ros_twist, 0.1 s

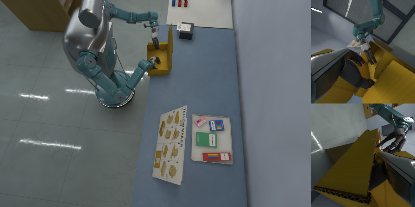R 533 -22 799, 51 8 -85, -6 100 5, 50, tips 15 15 124, 21 79 125, 4 79 126. L 511 126 866, 35 -36 -86, -6 91 -40, 60, tips 15 -11 124, 21 -85 125, 4 -85 125. Base. Camera 646 -769 1920, -7 35 -93, 99 13 -3

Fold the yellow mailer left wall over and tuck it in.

right_twist: {linear: {x: 0.000, y: 0.000, z: 0.000}, angular: {x: 0.00, y: 0.00, z: 0.00}}
right_gripper: {position: 0.054}
right_thumb: {thumb_x: 0.000, thumb_y: 0.000, thumb_z: 0.000}
right_index: {index_x: 0.000, index_y: 0.000, index_z: 0.000}
right_middle: {middle_x: 0.000, middle_y: 0.000, middle_z: 0.000}
left_twist: {linear: {x: 0.049, y: 0.013, z: -0.079}, angular: {x: 0.59, y: -0.45, z: 0.08}}
left_gripper: {position: 0.060}
left_thumb: {thumb_x: 0.000, thumb_y: 0.000, thumb_z: 0.000}
left_index: {index_x: 0.000, index_y: 0.000, index_z: 0.000}
left_middle: {middle_x: 0.000, middle_y: 0.000, middle_z: 0.000}
cmd_vel: {linear: {x: 0.000, y: 0.000}, angular: {z: 0.00}}
